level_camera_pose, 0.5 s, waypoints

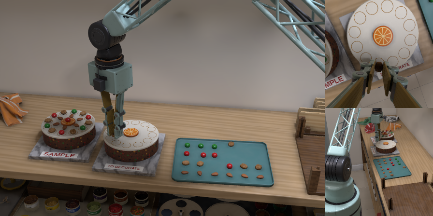R -160 757 1227, 1 100 0, 78 -1 -62, 19. Camera 883, 0 48 88, 100 0 0
R460689557501600500578499438019

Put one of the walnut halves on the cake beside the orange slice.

R461694557500600500578500438015
